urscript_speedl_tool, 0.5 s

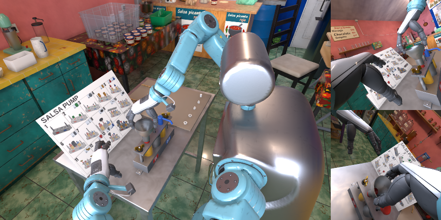R -96 518 543, 0 100 1, -100 0 5, 67, tips 15 6 125, 21 88 126, 4 88 126. L -197 555 415, 9 77 64, 40 56 -73, 96, tips 15 12 123, 21 -106 124, 4 -106 125. Base. Camera 730, -2 63 77, 100 3 0

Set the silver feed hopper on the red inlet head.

speedl(in_tool([0.002, -0.001, 0.021, 0.00, 0.00, 0.00]), a=5) # right
rq_move(117) # right
set_thumb([0.000, 0.000, 0.000]) # right
set_index([0.000, 0.000, 0.000]) # right
set_middle([0.000, 0.000, 0.000]) # right
speedl(in_tool([0.000, 0.000, 0.000, 0.00, 0.00, 0.00]), a=5) # left
rq_move(0) # left
set_thumb([0.000, 0.000, 0.000]) # left
set_index([0.000, 0.000, 0.000]) # left
set_middle([0.000, 0.000, 0.000]) # left
set_base([0.000, 0.000, 0.000])
